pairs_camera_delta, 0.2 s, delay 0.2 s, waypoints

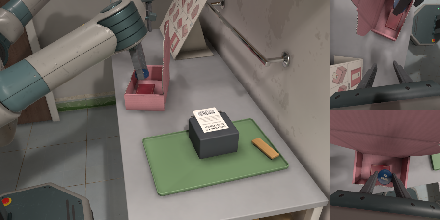R -84 -139 1208, 21 82 53, -14 56 -82, 52. L -98 -334 1366, 4 83 56, -90 27 -33, 60. Base. Camera 1412, -4 -82 -57

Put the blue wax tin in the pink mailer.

R: position x=+5 y=+43 z=+58 rotation rx=+0.4 ry=-2.0 rz=-1.7 grip=-13 | L: position x=+0 y=+1 z=+0 rotation rx=-0.2 ry=-0.2 rz=-0.2 | base forward=+0 left=+0 turn_left=+0.0
